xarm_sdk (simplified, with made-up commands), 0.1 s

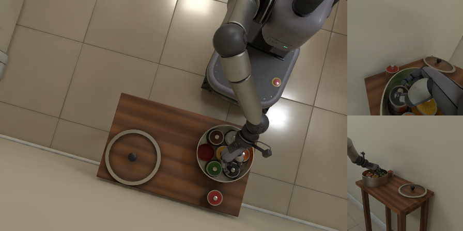R 582 30 72, 51 42 -75, 64 -77 0, 11, tips 12 22 104, 13 57 105, 6 36 62, -8 34 55. Base. Camera 631 -168 1388, -10 -4 -99, -41 91 0
arm.set_servo_cartesian([582.1, 30.0, 71.8, 179.7, -41.1, 40.2])
arm.set_gripper_position(121)
arm.move_thumb(12.4, 22.5, 104.2)
arm.move_index(12.9, 56.7, 105.4)
arm.move_middle(5.6, 36.4, 61.9)
arm.move_ring(-8.1, 33.6, 55.3)
base.move(0.0, 0.0, 0.0)

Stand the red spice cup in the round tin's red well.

arm.set_servo_cartesian([612.3, 25.8, 101.6, 179.7, -41.1, 40.3])
arm.set_gripper_position(164)
arm.move_thumb(12.4, 19.5, 104.2)
arm.move_index(13.0, 59.7, 105.4)
arm.move_middle(5.6, 36.5, 62.1)
arm.move_ring(-8.0, 33.8, 54.8)
